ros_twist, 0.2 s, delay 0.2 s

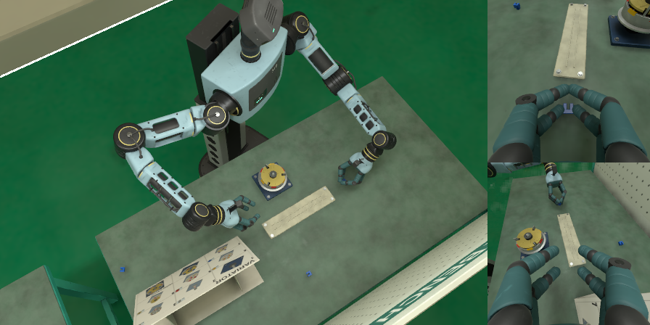R 334 -387 208, 44 62 -64, 82 -58 0, 26, tips 19 -21 131, 19 21 131, -19 21 131, -19 -21 131. L 521 -33 43, -19 -67 -72, -96 27 -1, 0, tips 18 6 127, 19 -6 127, -19 -14 130, -19 13 130. Base. Camera 545 -674 1463, -25 31 -92, 80 60 -2

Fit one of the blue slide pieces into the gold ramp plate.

right_twist: {linear: {x: 0.000, y: 0.000, z: 0.000}, angular: {x: 0.00, y: 0.00, z: 0.00}}
right_gripper: {position: 0.026}
right_thumb: {thumb_x: 0.000, thumb_y: 0.000, thumb_z: 0.000}
right_index: {index_x: 0.000, index_y: 0.000, index_z: 0.000}
right_middle: {middle_x: 0.000, middle_y: 0.000, middle_z: 0.000}
right_ring: {ring_x: 0.000, ring_y: 0.000, ring_z: 0.000}
left_twist: {linear: {x: -0.185, y: -0.148, z: 0.080}, angular: {x: 0.00, y: -0.01, z: 0.38}}
left_gripper: {position: 0.012}
left_thumb: {thumb_x: 0.000, thumb_y: 0.000, thumb_z: 0.000}
left_index: {index_x: 0.000, index_y: 0.000, index_z: 0.000}
left_middle: {middle_x: 0.000, middle_y: 0.000, middle_z: 0.000}
left_ring: {ring_x: 0.000, ring_y: 0.001, ring_z: 0.005}
cmd_vel: {linear: {x: 0.000, y: 0.000}, angular: {z: 0.00}}
